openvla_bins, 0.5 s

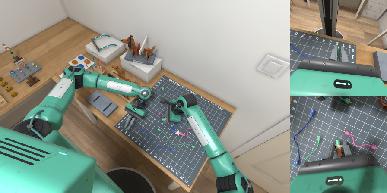R 115 126 894, -36 49 79, 9 -83 55, 30. L -94 164 875, -44 89 11, -83 -45 33, 10. Base. Camera 1637, -3 -55 -83

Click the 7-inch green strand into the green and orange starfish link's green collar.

128 126 123 128 128 128 0 129 123 124 127 127 127 0 128 128 128
